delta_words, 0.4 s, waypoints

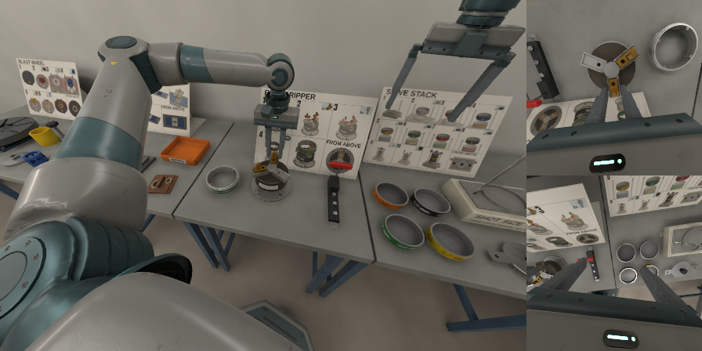R 403 208 435, 0 100 0, 87 0 -49, 128. L 40 396 487, 0 100 0, -97 0 22, 30. Base. Camera 521, 0 72 69, 100 0 0

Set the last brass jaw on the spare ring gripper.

R right 0 tipaway 0 L left 17 up 81 away 21 ccw 5
